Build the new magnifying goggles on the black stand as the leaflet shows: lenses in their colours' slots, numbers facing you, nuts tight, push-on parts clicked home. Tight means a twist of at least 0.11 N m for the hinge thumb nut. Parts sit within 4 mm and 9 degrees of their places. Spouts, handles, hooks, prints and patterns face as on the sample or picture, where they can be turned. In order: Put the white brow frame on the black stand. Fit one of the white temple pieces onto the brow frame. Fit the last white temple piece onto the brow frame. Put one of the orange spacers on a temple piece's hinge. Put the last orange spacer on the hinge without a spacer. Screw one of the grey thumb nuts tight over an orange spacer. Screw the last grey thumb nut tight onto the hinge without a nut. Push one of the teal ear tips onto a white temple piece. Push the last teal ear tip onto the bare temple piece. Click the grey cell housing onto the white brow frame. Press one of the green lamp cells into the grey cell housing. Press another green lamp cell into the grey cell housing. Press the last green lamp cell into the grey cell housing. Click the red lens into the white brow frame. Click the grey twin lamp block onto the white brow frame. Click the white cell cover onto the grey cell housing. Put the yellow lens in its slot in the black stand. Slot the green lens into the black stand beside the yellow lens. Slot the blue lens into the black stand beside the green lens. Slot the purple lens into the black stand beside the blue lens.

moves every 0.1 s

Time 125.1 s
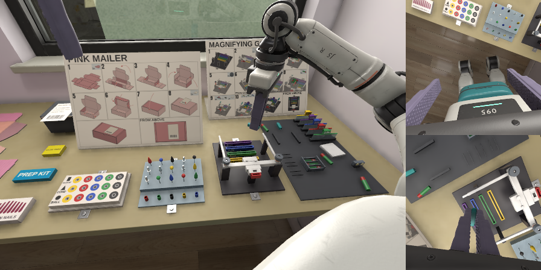C541 R537581354500600500455500411009e597546320 L462511273500600500584500555128e426470213 E467540

R483500504500460500500e491490507
R483500504500459501500e491485507
R483500504500459501500e490488507
R483500504500459500500e489492508
R483500504500459500500e486495508
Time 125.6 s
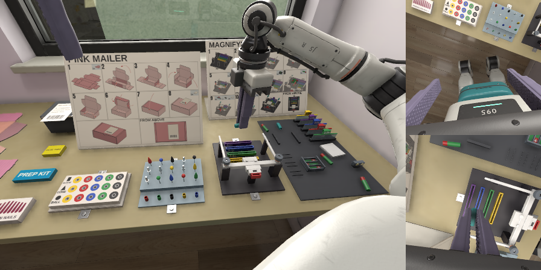C541 R528581356501600500523500403009e591540324 L461511273500600500584500555128e426470213 E467540

R482500505500459500500e487494507 Le500500500
R483501505500459500500e488494506
R483500505500459501500e487496506
R483500504500459501500e486496506
R483500504500459500500e485492506
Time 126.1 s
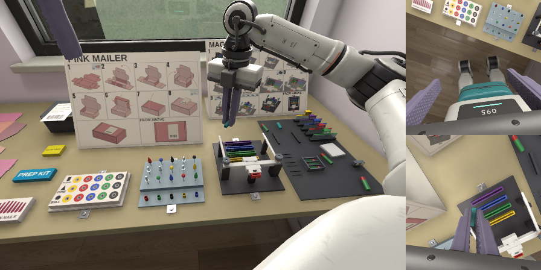C541 R518581359500600500588500453009e583537328 L461510273500600500584500555128e426470213 E467540

R483502504500460500500e485495506
R484508504500462500500e487500505
R486515504501466500500
R491517503501478501500
R497517501500491501500
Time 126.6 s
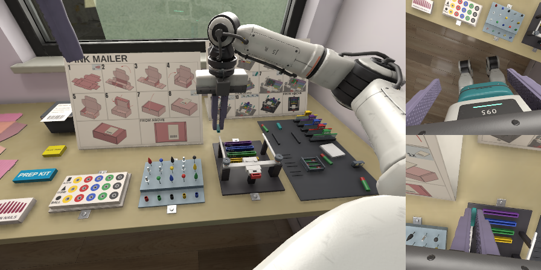C541 R511587360500600500600500507009e577538331 L462511273500600500584500555128e426470213 E467540

R500510500500498500500
hold
hold
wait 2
R500501498499499500500
R501502497
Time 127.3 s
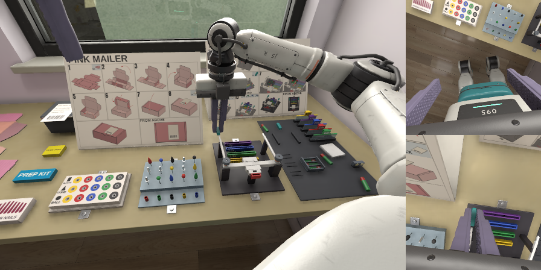C541 R511590360500600500600500510009e578539330 L461511273500600500584500555128e426470213 E467540

R501501496
R501500496
R500500495
R500500495
R501500495
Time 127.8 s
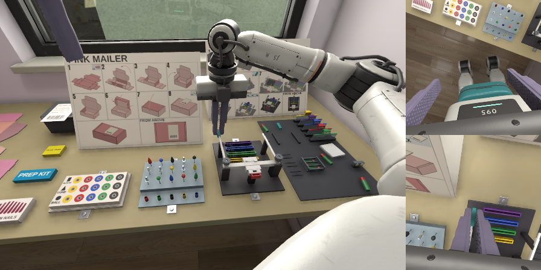C541 R511590358500600500600500510009e579539330 L461511273500600500584500555128e425470213 E467540

R501500494
R501500492
R500500493
R500501492
R500501491
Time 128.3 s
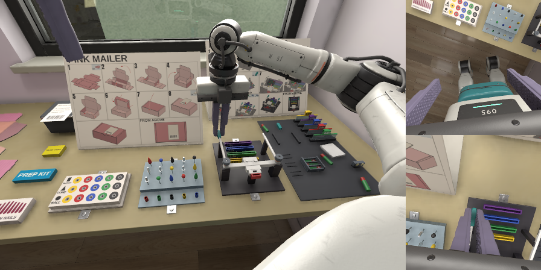C541 R511590356500600500600500510009e580539329 L462511273500600500584500555128e426470213 E467540

R501501491
R501501491
R501501491498499500500
hold
R500500499498500500500
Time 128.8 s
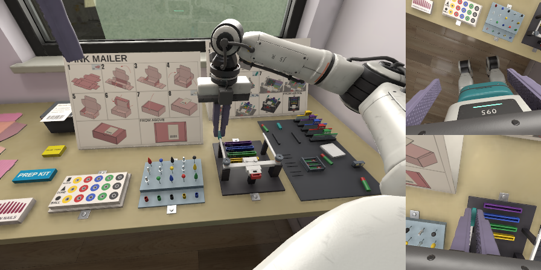C541 R512590355499600502600501509009e581539329 L462511273500600500584500555128e426470212 E467540

R500501499
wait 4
R500500500500500500500
hold
hold
hold
R500500500500500500510
R500500500500500500508
hold
hold
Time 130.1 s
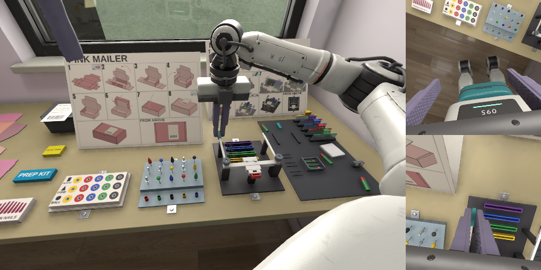C541 R512590355499600501600501509009e581539329 L462511273500600500584500555128e426470213 E467540

hold
hold
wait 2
R500493499499499499500
R503486500498499499504
R514482506499500500500
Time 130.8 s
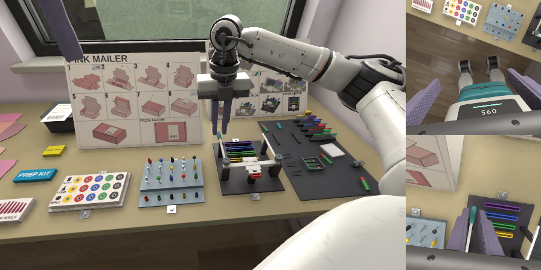C541 R512587355500600500600500510017e580538330 L462511273500600500584500555128e426470213 E467540

R527484513
R538490519500501500500
R543496521
R546500522500501500500
R546501522501502500500
